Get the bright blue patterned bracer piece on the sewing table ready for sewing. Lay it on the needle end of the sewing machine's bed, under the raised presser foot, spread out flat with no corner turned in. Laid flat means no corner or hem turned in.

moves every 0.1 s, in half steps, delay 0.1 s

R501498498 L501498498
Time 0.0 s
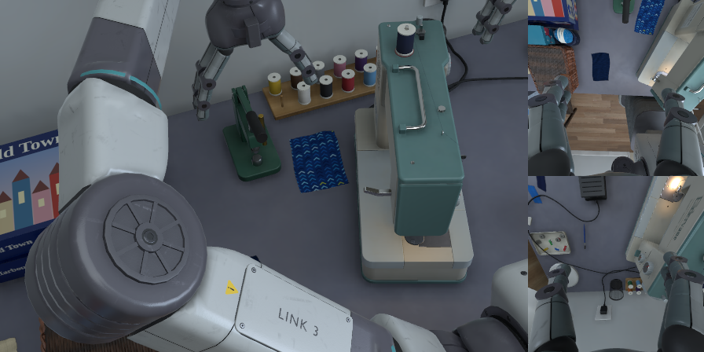C550 R585652443500600500404500472126t500425646i512574647m488574647e671609408 L484639400500600500596500528126t500575645i512426647m488426647e465593308

R503506499e494520513 L503506499
R502524501e496554527 L501522503e502520514
R502546505498500499500e496588540 L500542504498500499500e500540518
R502556505e496602545 L500554504e496554518
R501556503e496604545 L501556503e491560513
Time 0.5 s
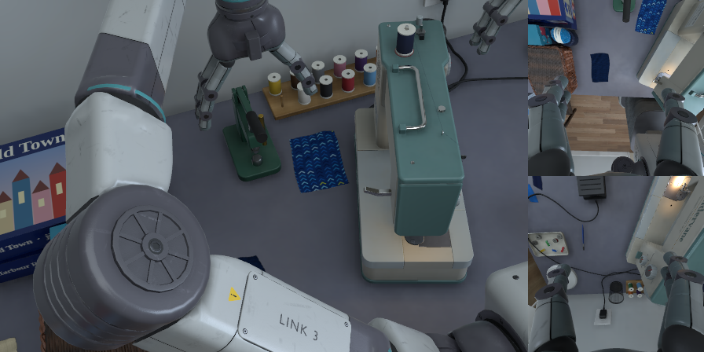C550 R585659444500600499404500472126t500425646i512574647m488574647e671618412 L483646401501600499596500528126t500575645i512426647m488426647e464597309

R500544496e497592538 L502544496e491556509
R503530490e494584535 L505530489e494552508
R504514488502500501500e490576533 L504514487502500501500e496550507
R504498491e488554523 L504498488e502532505
Re489524513
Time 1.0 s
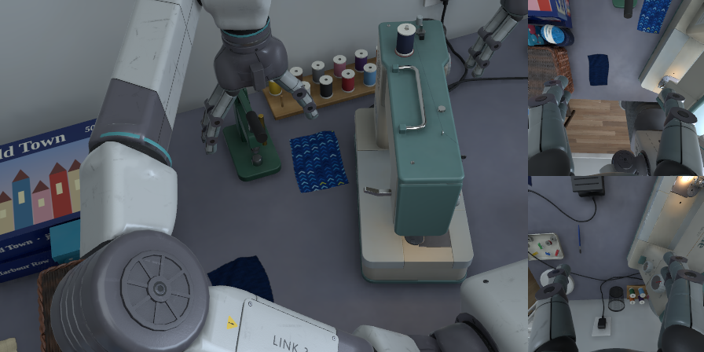C550 R585669444500600500404500472126t500425646i512574647m488574647e671642422 L484656401500600500596500528126t500575645i512426647m488426647e462612310

hold
hold
R501502498500500500500
R502502501 L506504505500496500500t500497500i500504500m500504500
L523508521500482500500t500491500i500509500m500509500
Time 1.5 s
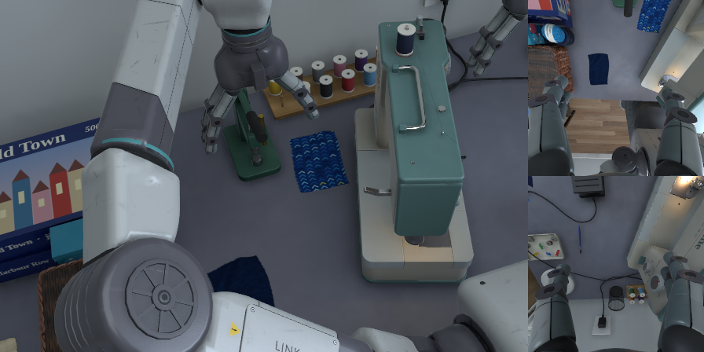C550 R585668443500600500404500472126t500425646i512574647m488574647e670644423 L484655400500600500596500528126t500575645i512426647m488426647e462614309

L540512536500468500500t500488500i500512500m500512500
L553518546499458502500t500489500i500511500m500511500e522482560
L555522547500454500500t500492500i500511500m500511500e509498567
L553528546502452501500t500493500i500511500m500511500e503508571
L546530543502454501500t500494500i500511500m500511500e502514568
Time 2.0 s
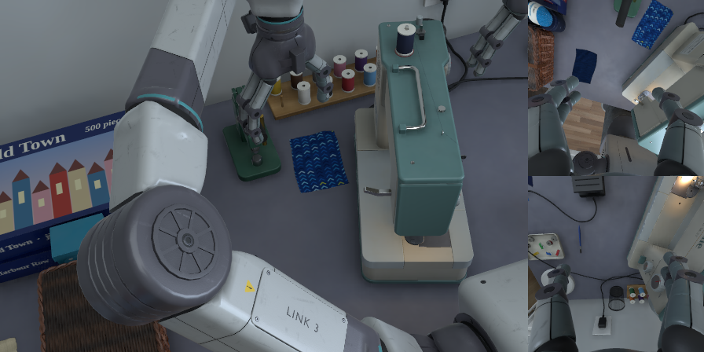C550 R585668443500600500404500473126t500425646i512574647m488574647e670644423 L495660411500600499582500557101t500560646i512442647m488442647e466610319

L542532541500454500500t500494500i500511500m500511500e503518566
L542536541501454498500t500494500i500511500m500511500e502520568
L538540541501454498500t500493500i500511500m500511500e500526567
L532540538502454501500t500492500i500512500m500512500e500528563
L527544536502452501500t500491500i500512500m500512500e498534562
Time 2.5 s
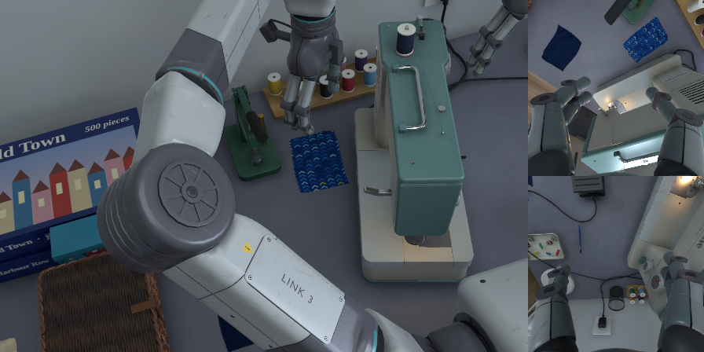C550 R585668443500600500404500473126t500425646i512574647m488574647e670644423 L505669422500600499552500585076t500551646i512458647m488458647e466614334

L523544534500454500500t500491500i500512500m500512500e497536556
L515546532501454498500t500491500i500511500m500511500e496540554
L510550529500454500500t500491500i500505500m500505500e496542549
L504554529502458501500t500489500i500505500m500505500e496540545
L499558529502466501500t500488500e496540540
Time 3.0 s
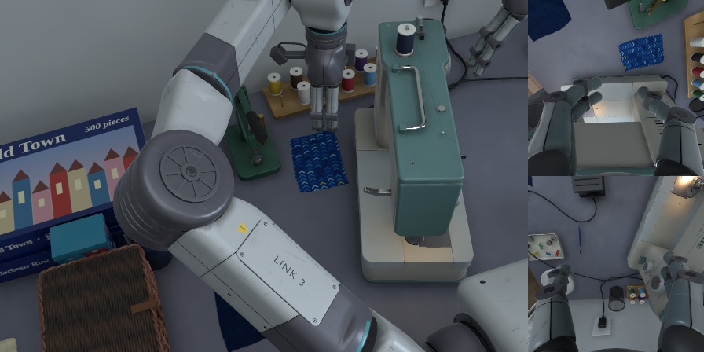C550 R585669443500600500404500473126t500425646i512574647m488574647e670645423 L509682431500600499513501599049t500538646i512472647m488472647e465623347

L495570529501476498500t500496499i500505499m500505499e497540538
L494584530500484500500t500486496i500512497m500512497e500542540
L495586529502486501500t500496500i500500499m500500499e497550541
L496584522502488501500t500490498i500505499m500505499e497550537
L495576520501490498500t500502501i500494501m500494501e500542531
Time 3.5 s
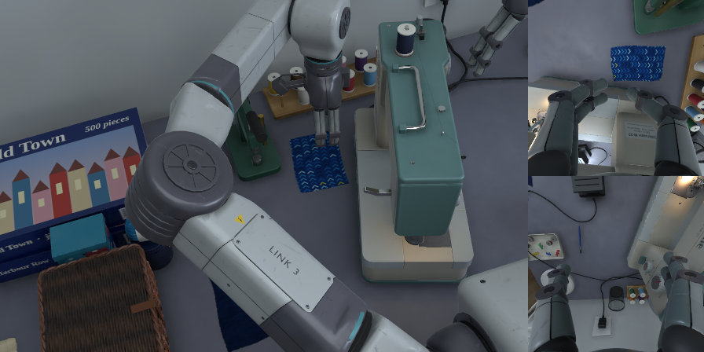C550 R585669443500600500404500473126t500425646i512574647m488574647e670644423 L508703439500600499494501600027t500524644i512480645m488480645e463634356

L496572516500492500500t500502501i500496501m500496501e506536532
L497560514502492501500
L497550510502494501500
L497528505
L499508502500498500500
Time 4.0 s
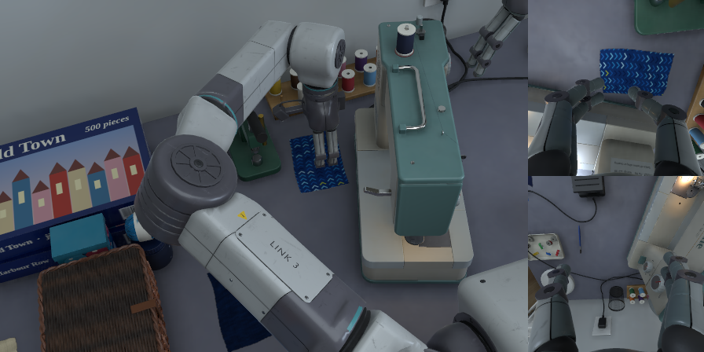C550 R585669443500600500404500473126t500425646i512574647m488574647e670644423 L506720444500600499487501599033t500526646i512476646m488476646e463641361

hold
hold
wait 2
L502496496
L502494496
L502494496
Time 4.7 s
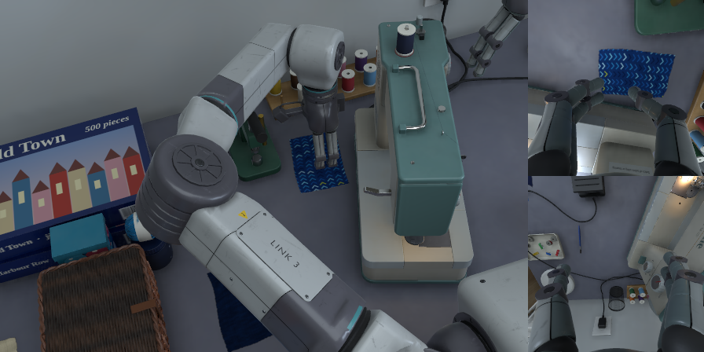C550 R585669443500600500404500473126t500425646i512574647m488574647e670644423 L506720444500600499486501599033t500526646i512476646m488476646e464642362

hold
hold
hold
L498516495500502500500
L494544490
L494560490501502498500
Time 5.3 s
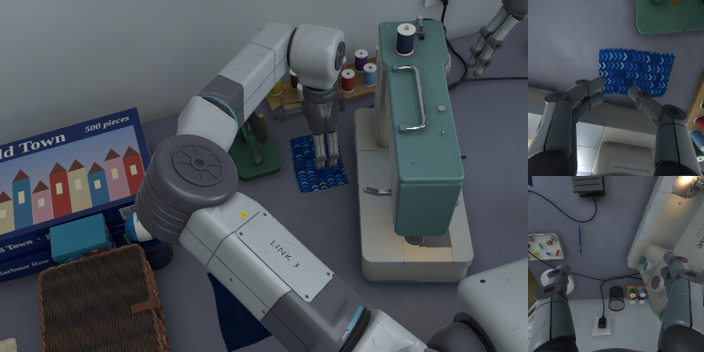C550 R585669443500600500404500473126t500425646i512574647m488574647e670644423 L506721443500600500487500599033t500526646i512476646m488476646e463642362

L496556496503502499500
L499538497
L502518496
L502506496
L501504498
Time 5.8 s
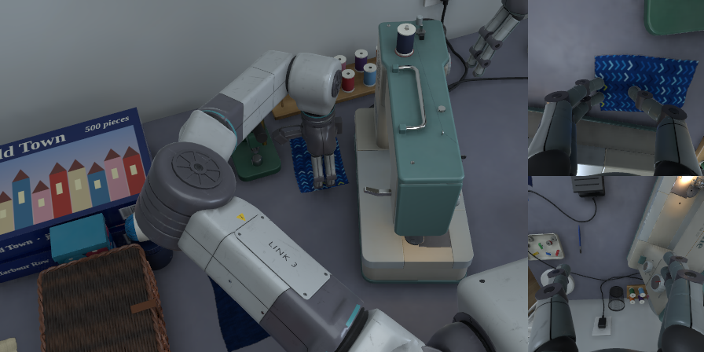C550 R585669443500600500404500473126t500425646i512574647m488574647e670644423 L505733443500600500488500599033t500526646i512475646m488476646e462646363

L498504499
L501504498
L501502498
hold
hold
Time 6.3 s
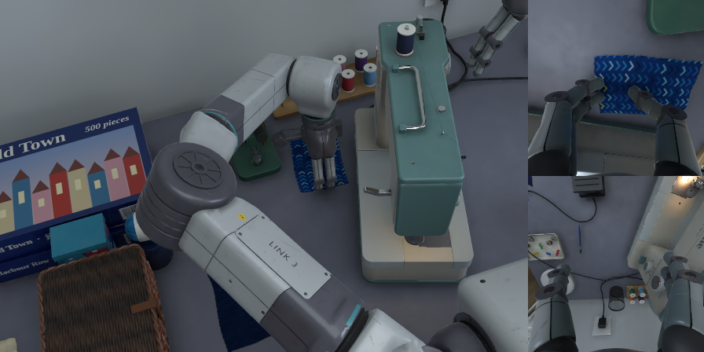C550 R585669443500600500404500473126t500425646i512574647m488574647e670644423 L505735443500600501488500599033t500526646i512475646m488475646e462646363

hold
hold
L501502498i500499501m500499501
hold
L499504497t500501500
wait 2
Lt500496500i500503500m500503500
Lt500495500i500505500m500505500
L501502498
Lt500495500i500505500m500505500
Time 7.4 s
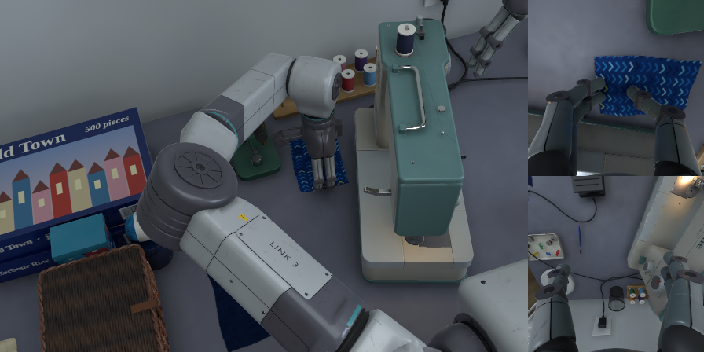C550 R585669443500600500404500473126t500425646i512574647m488574647e670644423 L505735443500600500488500599029t500523646i512478646m488478646e463646363

Lt500495500i500505500m500505500
L500504496t500495500i500505500m500505500
Lt500495500i500505500m500505500
L500502496t500495500i500505500m500505500
Lt500495500i500505500m500505500
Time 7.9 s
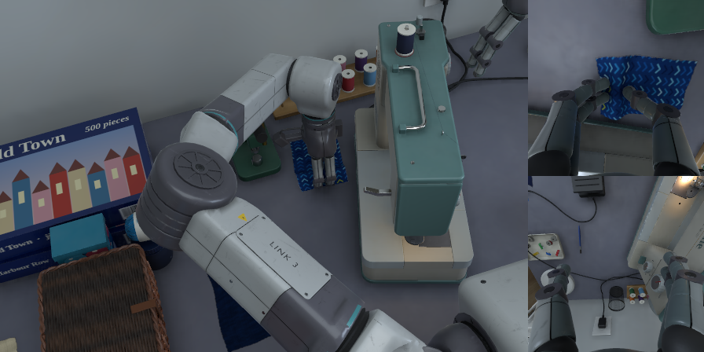C550 R585669443500600500404500473126t500425646i512574647m488574647e670644423 L506735443500600501488499599017t500518646i512484646m488484646e462646363

Lt500495500i500505500m500505500
L499504497t500495500i500505500m500505500
Lt500495500i500505500m500505500
Lt500495500i500505500m500505500
Lt500495500i500505500m500505500
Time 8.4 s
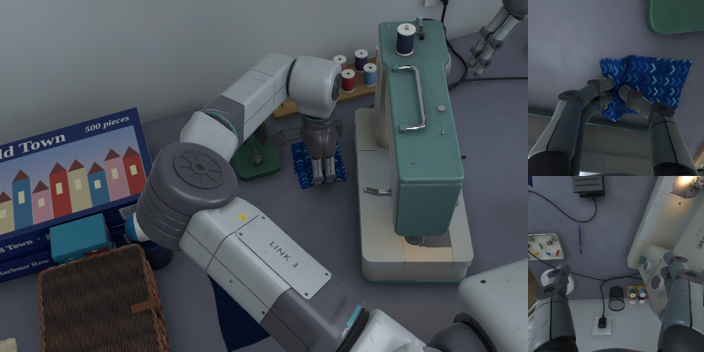C550 R585669443500600500404500473126t500425646i512574647m488574647e670644423 L505735443500600501488499599005t500512646i512490647m488490647e462646363

Lt500495500i500505500m500505500
Lt500495500i500505500m500505500
Lt500499500i500506500m500506500
L499504497i500507499m500506499
Lt500496499i500503499m500503499
L501504498t500491496i500505497m500505497
Lt500487495i500508496m500508496
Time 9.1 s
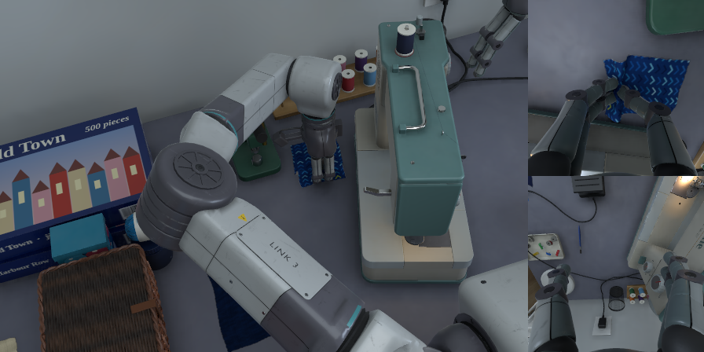C550 R585669443500600500404500473126t500425646i512574647m488574647e670644423 L505734443500600501488499599000t500510647i512495648m488495648e462646363

Lt500486493i500510495m500510495
L500502496t500486494
hold
hold
L503468495500514500500
L504440493498528499500
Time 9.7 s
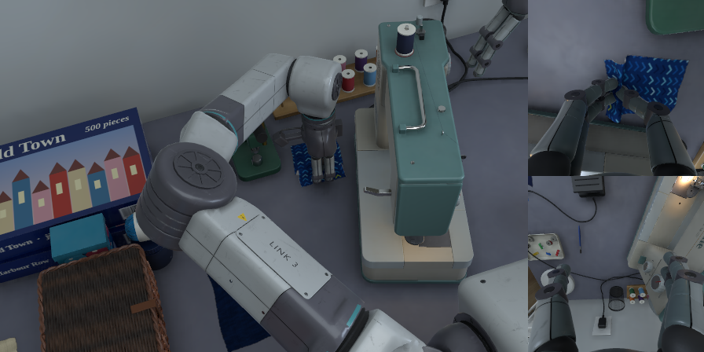C550 R585669443500600500404500473126t500425646i512574647m488574647e670644423 L505734442500600500489500599000t500508646i512495647m488494647e462646363

L504422491501538498500
L504430487502542496500
L502438487502546496500e489496486
L502448487502548496500e489506490
L502452487502550496500e492500489
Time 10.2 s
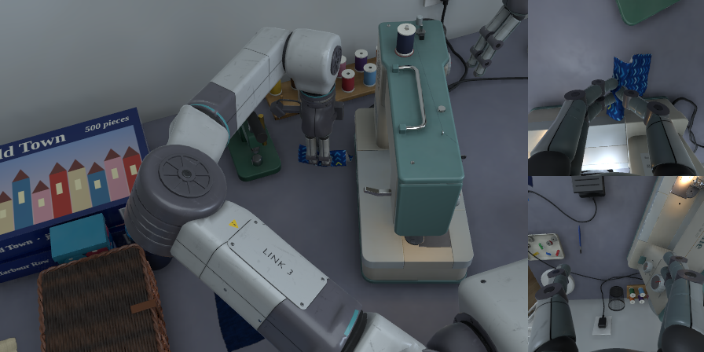C550 R585668443500600500404500473126t500425646i512574647m488574647e671644423 L506717440503600501525498597000t500507646i512495647m488494647e461641358

L503454486502550496500e492500489
L502452487503552495500
L501454485503552495500
L502460483503550495500
L503460481503550495500
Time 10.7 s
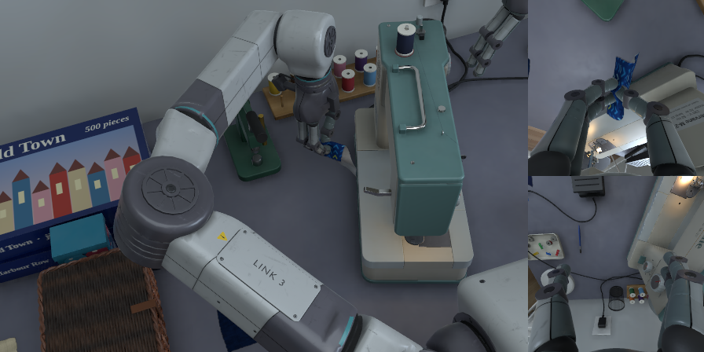C550 R585668443500600500404500473126t500425646i512574647m488574647e670644423 L507706437508600501565494575000t500507646i512495647m488494647e458641353

L502460483502552496500
R501498498 L500460482503550495500
L501460480505546489500e486516488
L500464478505540480500
L497462474507532468500
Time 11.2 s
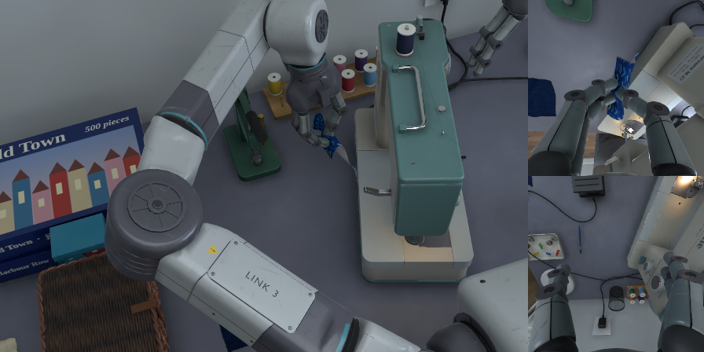C550 R585669443500600500404500473126t500425646i512574647m488574647e670644423 L507696432515599500591486540000t500507646i512494647m488494647e455641349

L496462471507524459500
L495462469507522454500
L497466470507522454500
L500470469507522454500
L502476465507522454500
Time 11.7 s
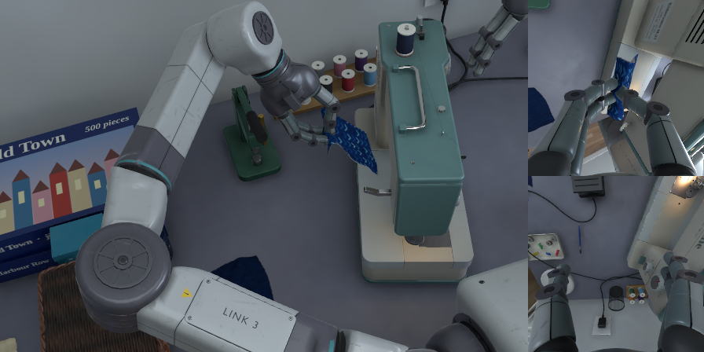C550 R585668443500600500404500473126t500425646i512574647m488574647e670645423 L507687425550587500585451518000t500507646i512495647m488494647e447650338

L507484463507520454500
L517494461508518457500
L538500463508512462500
L554504467508508466500e493514483
L560504474504506473500e497502487
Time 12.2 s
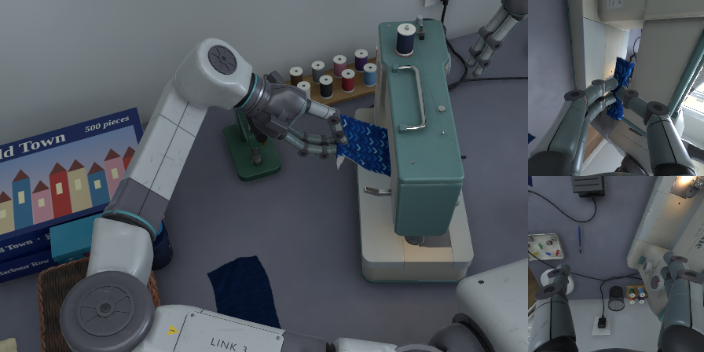C550 R585669443500600500404500473126t500425646i512574647m488574647e670645423 L513685416578563496563422501000t500507646i512495647m488494647e442660329

L555504483504506479500
L547508490
L538510495
L523504498501500498500
hold
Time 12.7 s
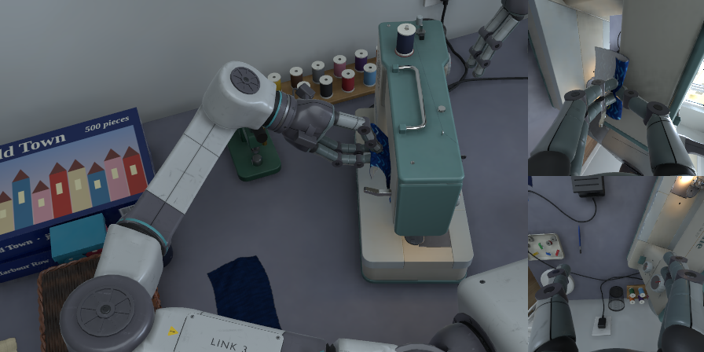C550 R585669443500600500404500473126t500425646i512574647m488574647e670644423 L525687413584554495553416497000t500507646i512495647m488494647e441661327

hold
hold
L502502496
L502526496e501498503
L499550497e501498503
L485558499501500503500e500508504
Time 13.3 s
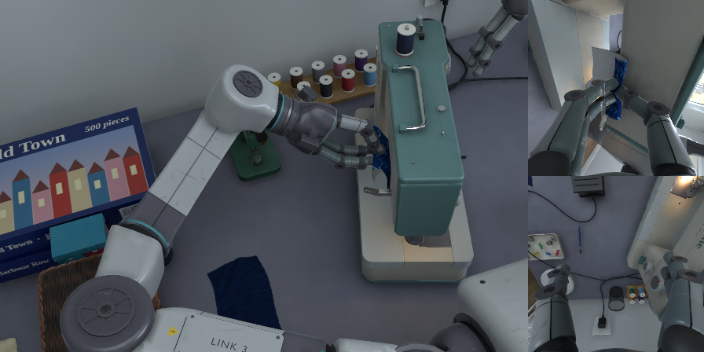C550 R585669443500600500404500473126t500425646i512574647m488574647e670644423 L525689413585553495553415497000t500507646i512495647m488494647e441661327

L470554501502500505500
L461548503502498510500
L460544500502500514500
L462540501501500521500
L466538501500500522500
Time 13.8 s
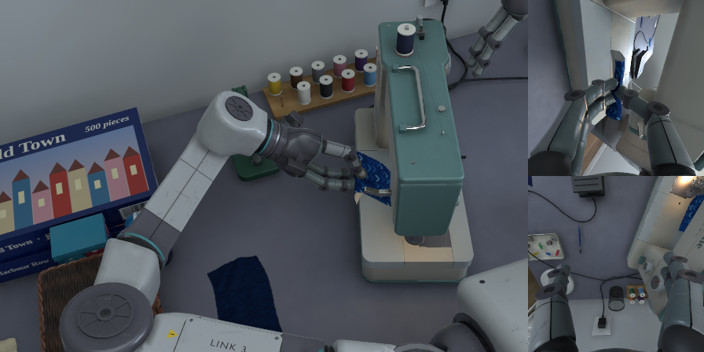C550 R585669443500600500404500473126t500425646i512574647m488574647e670644423 L517704414581558496558419496000t500507646i512495647m488494647e441663326

L475536501502500523500
L487532500502500523500
L507524499502500523500
L524514496501500521500
L533506496501500516500
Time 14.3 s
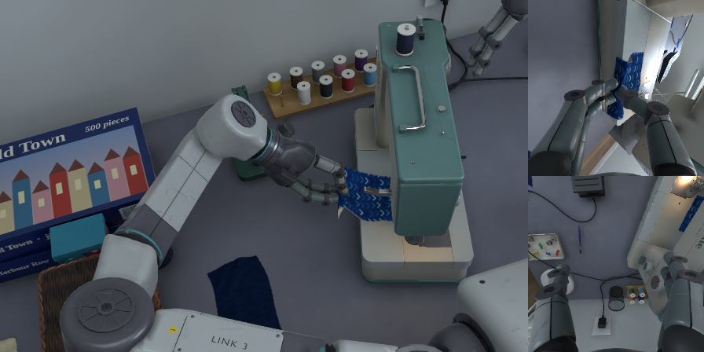C550 R585669443500600500404500473126t500425646i512574647m488574647e670644423 L512714414568573496573431496000t500507646i512495647m488494647e441661327

L533500496501500512500
L521498497501500507500
hold
hold
hold
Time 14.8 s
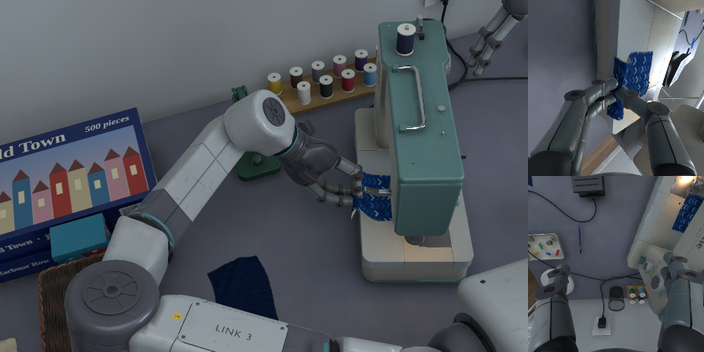C550 R585669443500600500404500473126t500425646i512574647m488574647e670644423 L517715414561579497579438496000t500507646i512495647m488494647e442658330

Lt500491496i500506497m500507497
Lt500506499i500492500m500492500
Lt500523500i500476500m500476500
Lt500529500i500475500m500472500
Lt500525500i500476500m500476500
Lt500513499m500487499
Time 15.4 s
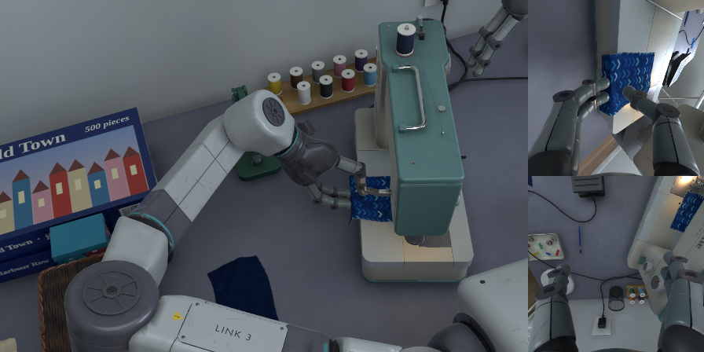C550 R585669443500600500404500473126t500425646i512574647m488574647e670644423 L517715414562579497579438496029t500524646i512478647m488477647e442658330

hold
Lt500501500
hold
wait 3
L494494499
L480486499498498499500
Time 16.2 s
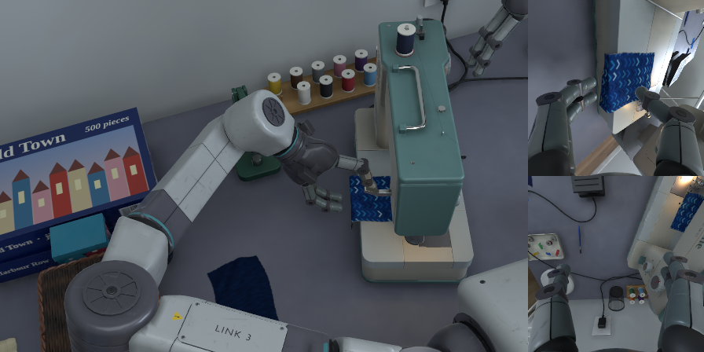C550 R585669443500600500404500473126t500425646i512574647m488574647e670644423 L517715414562579497579438496055t500537646i512464647m488465646e442658330

L474476498497496496500
L479468496493492492500
L493464496484484488500
L504460496472474484500
L515466492462466481500e499508502
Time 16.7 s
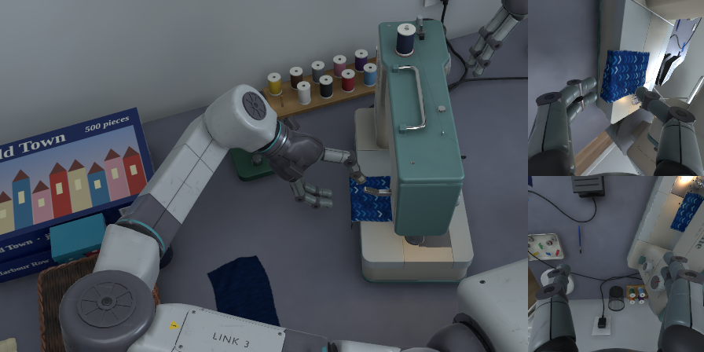C550 R585669443500600500404500473126t500425646i512574647m488574647e670644423 L513709414566575496575434505055t500537646i512464647m488464646e441658327

L521476490456462480500e498512499
L521488490453460479500
L516494495450462480500
L512502495448464479500
L510502498445464480500
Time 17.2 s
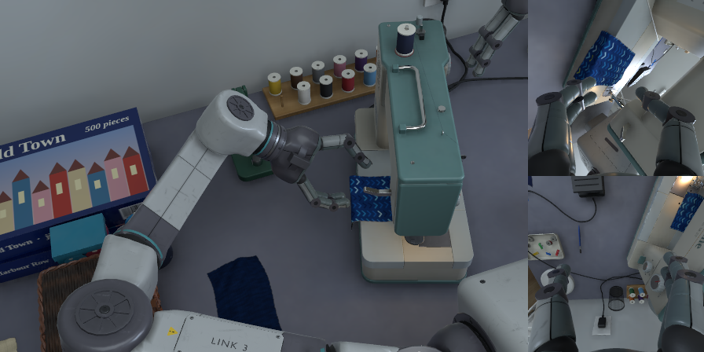C550 R585668443500600500404500473126t500425646i512574647m488574647e670644423 L517704412580560494554434552055t500537646i512464647m488464646e441660325

L508502497445466480500
L507502499444472481500
L506506501442474482500
L505512503444476483500e502516519
L505516503440476481500
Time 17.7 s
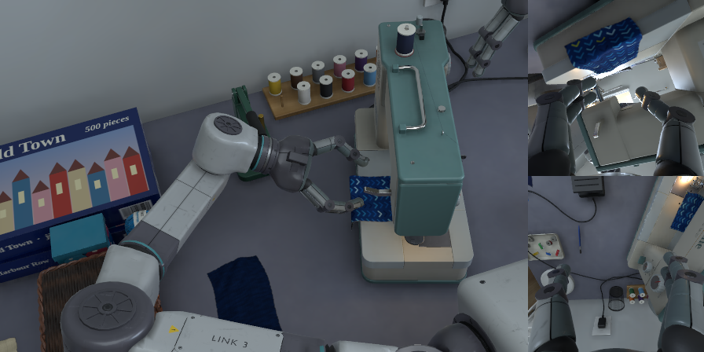C550 R585669443500600500404500473126t500425646i512574647m488574647e670644423 L519705412591541493523464590055t500537646i512464647m488464646e441662326

L506520501440478481500e504508520
L509520500449484481500e506498523
L509526500459488484500e507504530
L509528500472492488500e506506528
L507526499e505506525
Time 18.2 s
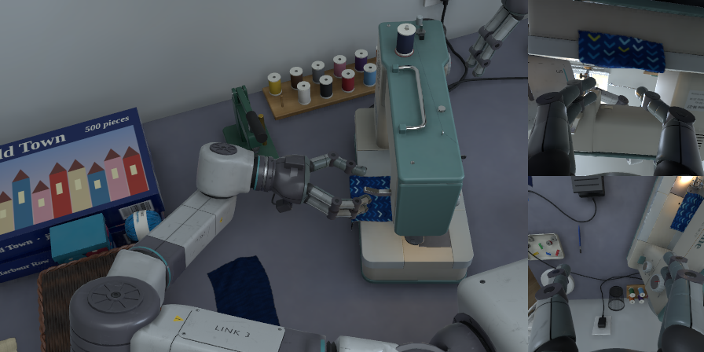C550 R585668443500600500404500473126t500425646i512574647m488574647e670644423 L520710413597522494505508600055t500537646i512464647m488464646e441664329

L505516498e505502518
Le505498513
hold
hold
hold
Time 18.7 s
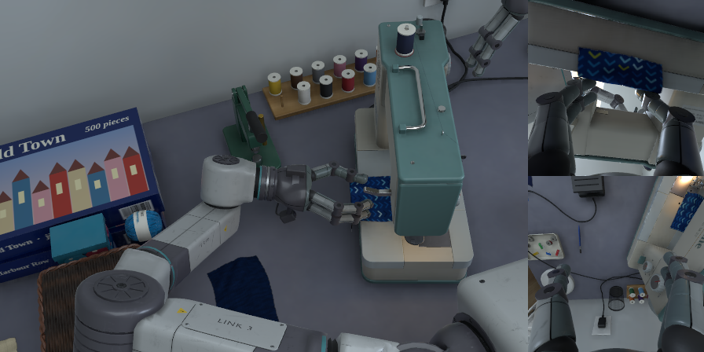C550 R585668443500600500404500473126t500425646i512574647m488574647e670644423 L521714413598519494503514599055t500537646i512464647m488464646e442664331

hold
L501498498
L501500498
L502502496
L503504499
